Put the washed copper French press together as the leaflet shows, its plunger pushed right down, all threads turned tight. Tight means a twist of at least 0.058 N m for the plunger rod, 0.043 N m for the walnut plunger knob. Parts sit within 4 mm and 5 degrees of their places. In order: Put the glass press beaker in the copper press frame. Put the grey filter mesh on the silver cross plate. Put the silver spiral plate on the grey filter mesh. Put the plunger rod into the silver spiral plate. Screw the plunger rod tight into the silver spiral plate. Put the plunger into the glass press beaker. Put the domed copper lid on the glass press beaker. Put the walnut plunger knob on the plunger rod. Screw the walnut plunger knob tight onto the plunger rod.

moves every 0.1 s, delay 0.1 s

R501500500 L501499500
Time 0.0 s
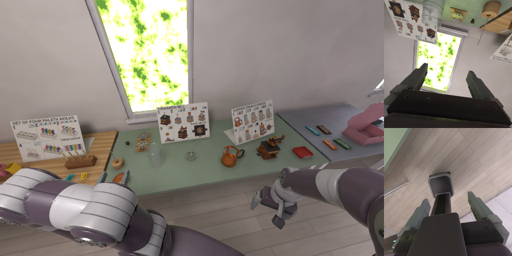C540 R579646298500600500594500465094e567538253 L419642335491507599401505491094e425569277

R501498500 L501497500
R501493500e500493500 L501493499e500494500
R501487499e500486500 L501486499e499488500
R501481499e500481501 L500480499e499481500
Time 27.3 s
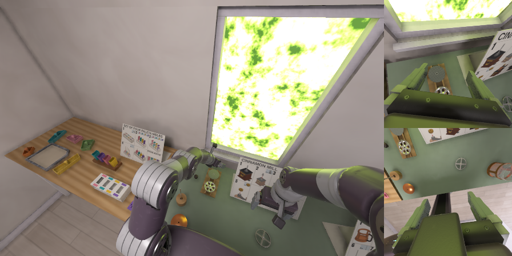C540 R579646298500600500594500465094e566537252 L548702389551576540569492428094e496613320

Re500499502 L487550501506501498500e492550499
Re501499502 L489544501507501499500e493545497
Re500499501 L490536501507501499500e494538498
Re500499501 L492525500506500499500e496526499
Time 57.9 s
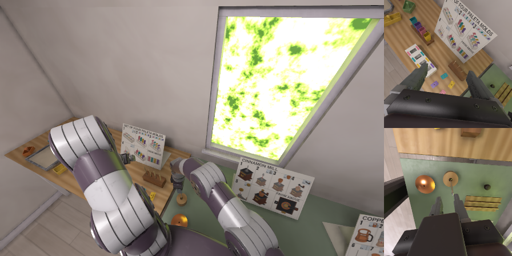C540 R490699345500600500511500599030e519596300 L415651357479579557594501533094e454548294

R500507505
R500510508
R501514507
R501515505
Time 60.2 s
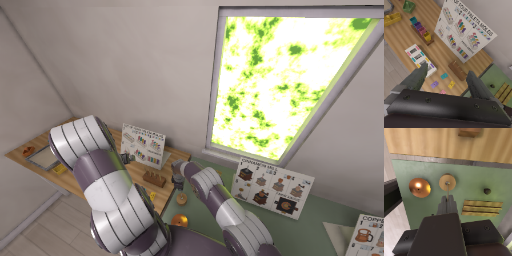C540 R490706349500600500510500600005e519605302 L415651357479579557594501533094e454548294

R511468497500497500500 L501499498
R520472495500495500500
R531478494499492500500
R540485493499489499500
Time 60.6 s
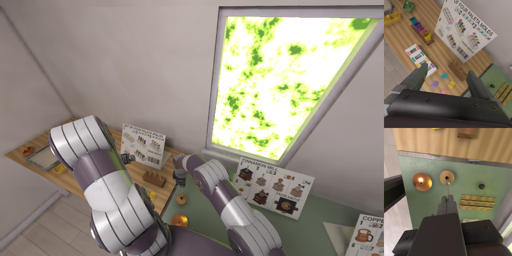C540 R495692348499600501504499600005e525588301 L415651357479579557594501533094e454548294

R546492492500487499500
R550496491500485499500
R552498491500485499500
R552499491500485499500
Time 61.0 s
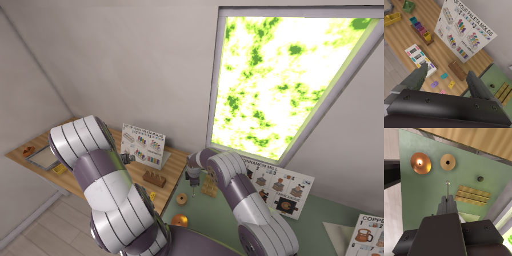C540 R512689346499600500487499599005e532581302 L415651357479579557594501533094e454548294

R552499491500485500500
R551499491500485500500
R552500491500485499500
R551499491500485499500
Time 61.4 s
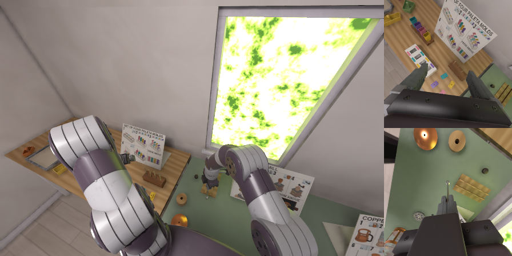C540 R536689342499600501464499593005e547574303 L415651357479579557594501533094e454548294

R552499490499485499500
R552499491500485499500
R552500491500485499500
R551500491500486499500
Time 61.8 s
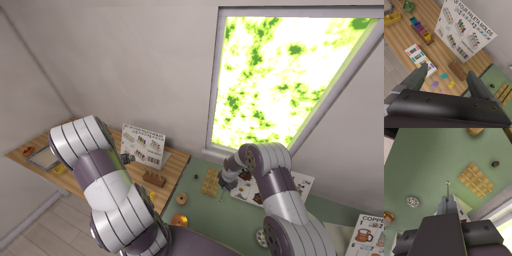C540 R554689340500600500447500585005e557572303 L415651357479579557594501533094e453548294

R551499492500486500500e533497501 Le500501500
R550499492500486500500
R544500493500487499500
R536500493500489499500
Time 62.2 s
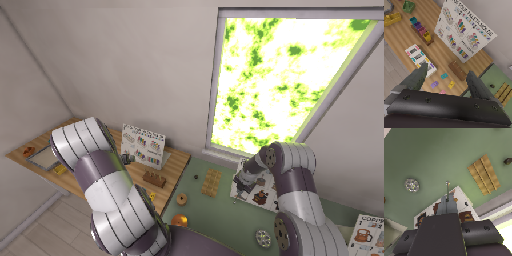C540 R575690337499600500431499572005e571572303 L415653357479579557594501533094e453550294

R526499495501492499500
R517499497501495499500
R508499498500498500500
hold
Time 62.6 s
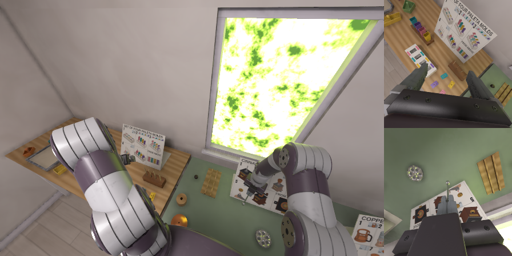C540 R587690335500600500422500563005e579572301 L415652357479579557594501533094e453550294

hold
hold
B497498500
B489493500
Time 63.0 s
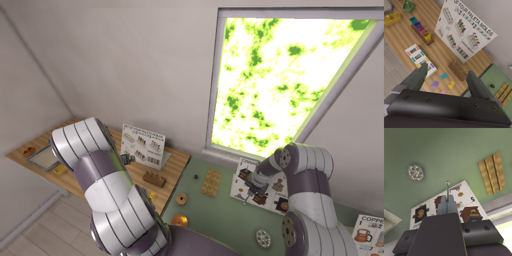C540 R587690335500600500422500563005e579572301 L415653357479579557594501533094e453550294

R501499497 B477485500
B466478499
B457472499
B451468499
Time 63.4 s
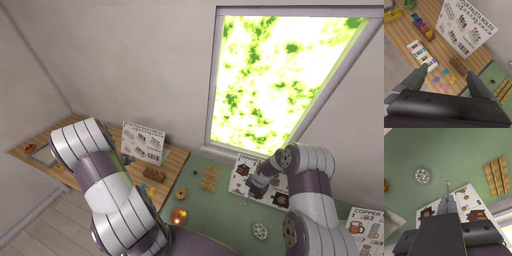C540 R588690333500600500422500563005e579572299 L415653355479579557594501533094e454549291

B448466499
B449467499
B453469500
B460474500
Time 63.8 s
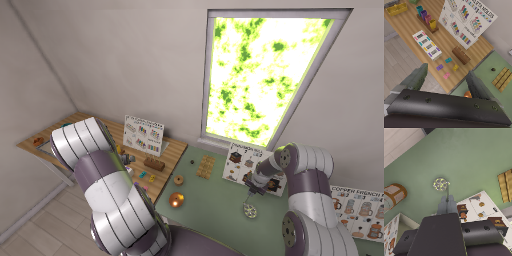C540 R587690336500600500422500563005e578572306 L415652358479579557594501533094e452550298

B470480500
B481488499
hold
hold
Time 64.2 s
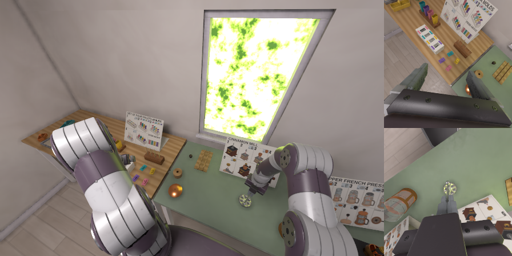C540 R587690336500600501422499563005e578573305 L415652358479579558594501533094e452550297

hold
hold
hold
hold
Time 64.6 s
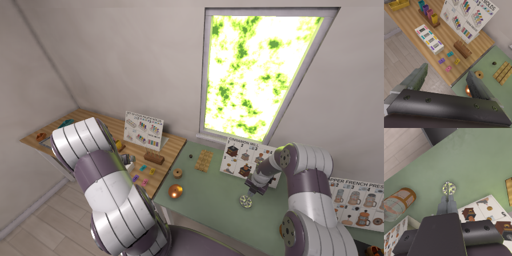C540 R588691335500600500422500563005e579573300 L415653357479580557594501533094e454550292

hold
hold
hold
hold
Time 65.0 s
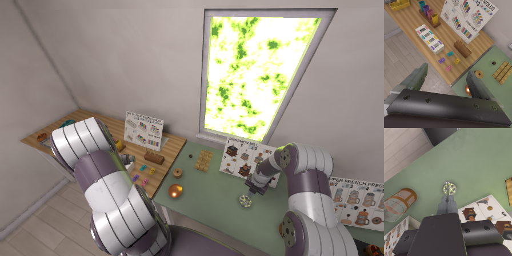C540 R588690335500600500422500563005e579573302 L415652357479579557594501533094e453550294

R500505500
R501511499
R501518499
R501522500500499500500
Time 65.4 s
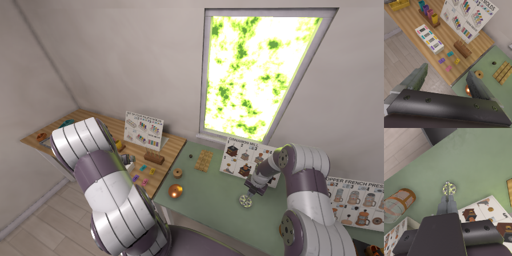C540 R588694335500600500422500563005e579574303 L415653357479579557594501533094e453550294

R500520500
R500514500
R500507499
hold
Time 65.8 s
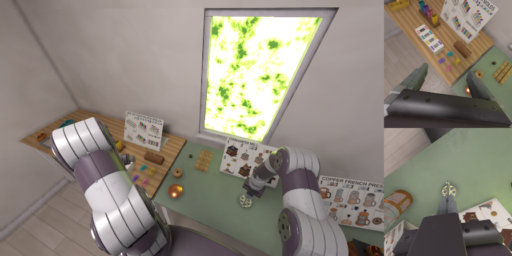C540 R588702336500600500422500562005e580581306 L415653357479579557594501533094e453550294

hold
hold
R503499501
R506499505
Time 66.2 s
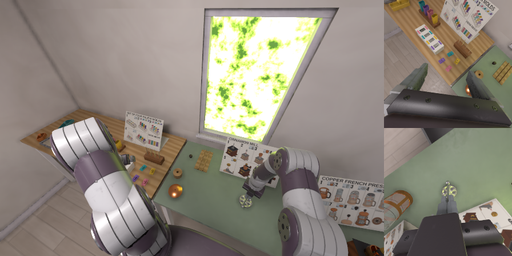C540 R588702336500600500422500562005e580582306 L415652357479579557594501533094e453550294

R509500509
R513501512
R516501515
R517500517
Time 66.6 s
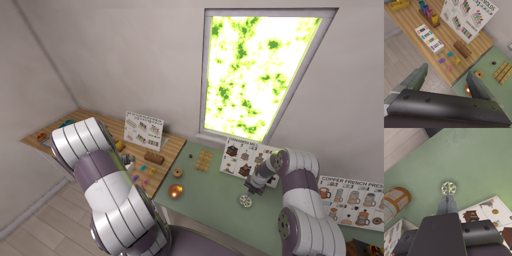C540 R592702341500600499422500562005e582584307 L415653357479579557594501533094e453550294

R516501516
R515502514
R511504510
R507504506
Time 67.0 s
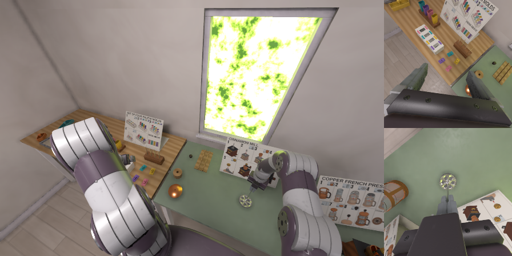C540 R598704348500600499422500562005e585590308 L415653357479579557594501533094e453550294

R504503502
R501502500
hold
hold
